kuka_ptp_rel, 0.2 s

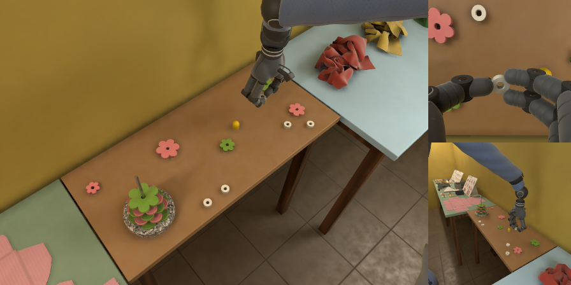R joints 19 124 -55 96 -54 30 37, 327 -954 84, 2 2 -100, 69 73 3, 12, tips 0 -19 158, 15 15 160, -15 15 161. Torso joints 545. Base. Camera 378 -192 893, 8 -57 -82, -99 -13 0

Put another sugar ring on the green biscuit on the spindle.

PTP_REL {A1 -0.74, A2 0.95, A3 4.16, A4 3.69, A5 -1.41, A6 -0.72, A7 3.94}
GRIP(0.0)
SET_index({index_x 0.0, index_y -1.0, index_z 0.0})
SET_middle({middle_x 0.0, middle_y -1.1, middle_z -0.7})
SET_torso({t1 1.1})
